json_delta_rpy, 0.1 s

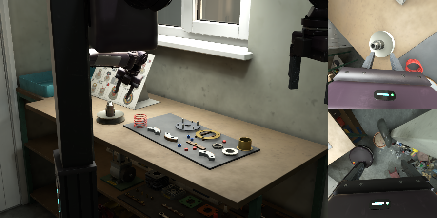R 343 -495 1227, 0 0 -100, 0 -100 0, 110. L 183 584 941, -28 37 -89, 78 -44 -43, 46. Base. Camera -236 -1201 1466, 31 90 -31, 94 -33 0

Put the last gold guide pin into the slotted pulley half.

{"left": {"position": {"x": 2.2, "y": 0.2, "z": 0.0}, "rotation": {"roll": 0.0, "pitch": 0.1, "yaw": -1.1}}}
